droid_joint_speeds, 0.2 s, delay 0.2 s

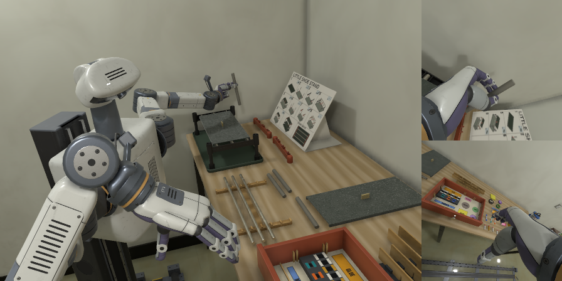R joints 81 72 -27 119 -84 103 -152, 411 -325 1183, 5 3 -100, 95 29 6, 96, tips 15 -12 123, 21 106 124, 4 106 125, -13 107 122, -28 104 102. L joints 86 129 -103 83 -13 -35 -147, 135 950 1065, 72 69 7, 67 -72 18, 11, tips 15 -33 124, 23 -58 125, 6 -59 125, -10 -42 56, -22 -42 51. Torso joints 628. Base. Camera 606 -710 1572, -32 85 -42, 95 31 -11

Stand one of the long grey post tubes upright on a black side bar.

[0.00, 0.00, 0.00, 0.00, 0.00, 0.00, 0.00, 0.00, 0.000, 0.000, 0.000, 0.000, 0.000, 0.000, 0.000, 0.000, 0.000, 0.000, 0.000, 0.000, 0.000, 0.000, 0.000, 0.15, -0.01, -0.08, -0.27, -0.40, 0.27, 0.09, 1.00, 0.000, 0.000, 0.000, 0.000, 0.000, 0.000, 0.000, 0.000, 0.000, 0.000, 0.000, 0.000, 0.000, 0.000, 0.000, 0.000, 0.000, 0.000, 0.00]
